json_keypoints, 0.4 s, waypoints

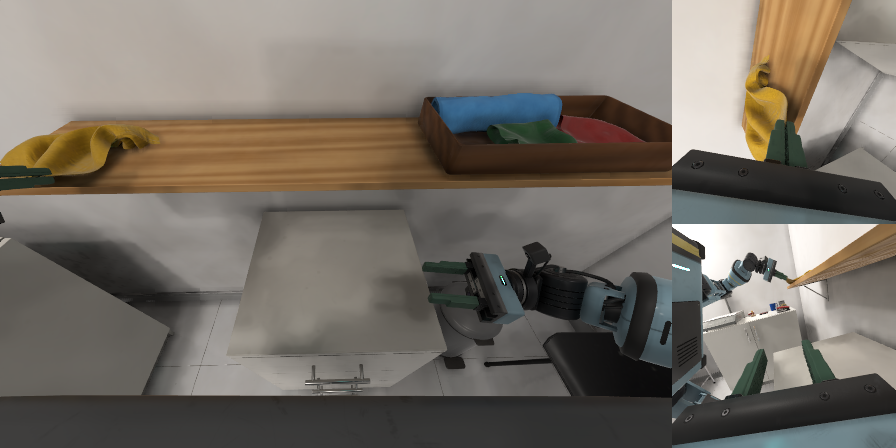R 373 -172 954, 8 100 2, 100 -8 -1, 49. L 466 454 1112, 83 8 -55, -55 -7 -83, 2. Base. Head 0 49. Camera 186 0 1323, 66 0 -75, 0 -100 0
{"right": {"points": [363.0, -291.3, 952.2, 338.1, -168.9, 954.4, 407.2, -174.5, 954.1]}, "left": {"points": [366.4, 444.6, 1178.7, 459.7, 453.7, 1103.0, 471.7, 455.1, 1121.1]}, "base": [0.0, 0.0, 0.000], "head": [0.002, 0.851]}

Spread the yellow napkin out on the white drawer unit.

{"left": {"points": [362.7, 429.7, 1232.9, 447.0, 434.5, 1146.7, 461.7, 435.3, 1164.2]}, "base": [-0.1, 0.0, 0.000], "head": [0.002, 0.849]}
